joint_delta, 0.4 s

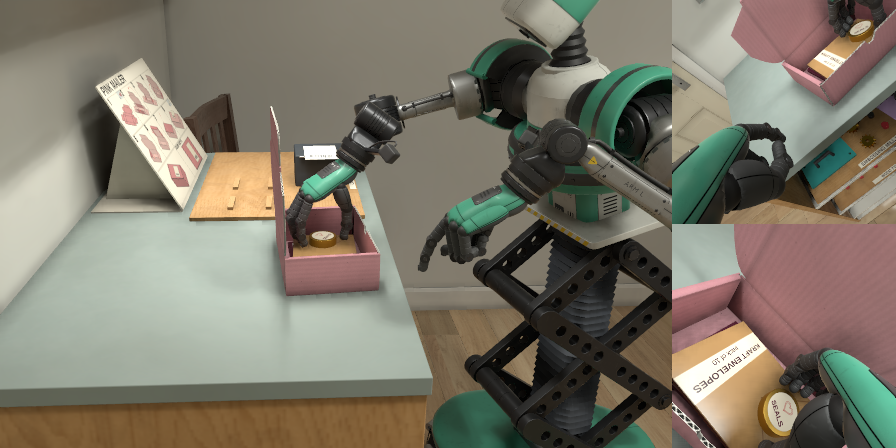R joints 83 20 -73 98 40 -90 67, 563 23 886, 0 -1 -100, 100 4 -1, 62, tips 15 8 125, 21 86 125, 4 85 125, -12 86 122, -28 88 109. L joints 6 62 25 129 73 -84 7, 439 329 938, 0 0 -100, -94 34 0, 0, tips 32 -78 95, 29 -110 121, 6 -40 64, -10 -38 58, -22 -38 55. Torso joints 186. Base. Camera 882 1095 1347, -28 -89 -36, -95 30 1

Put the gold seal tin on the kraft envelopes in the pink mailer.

R529505528540510458501499t500500500i500500500m500501500r500500500l500499500 L499499501501500499500500t500501500i500499500m500499500r500500500l501500501 B500500500
